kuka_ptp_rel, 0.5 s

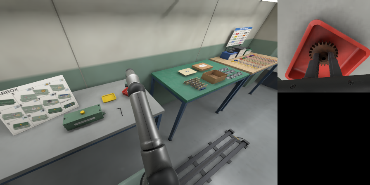R joints 9 61 -11 46 9 65 5, 759 -174 43, 14 -6 -99, 38 92 0, 18. Torso joints 487. Base. Camera 10 112 651, 70 -35 -62, -45 -90 0

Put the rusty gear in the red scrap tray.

PTP_REL {A1 -0.01, A2 0.71, A3 0.10, A4 0.56, A5 0.04, A6 -1.27, A7 -0.03}
GRIP(0.4)
